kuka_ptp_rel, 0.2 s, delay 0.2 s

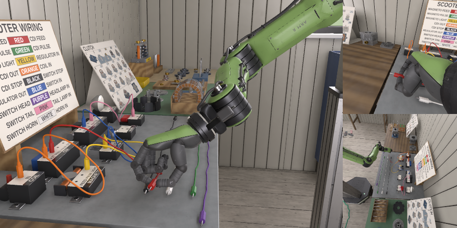R joints -6 53 89 -66 116, 456 -610 54, 47 -19 -87, -7 -98 17, 1, tips 18 34 106, 18 57 108, 6 44 64, -10 43 56. Torso joints 728. Base. Camera 986 -482 358, -95 -16 -28, -17 99 0

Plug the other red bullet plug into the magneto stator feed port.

PTP_REL {A1 -1.24, A2 2.86, A3 1.16, A4 -5.50, A5 -3.76}
GRIP(0.0)
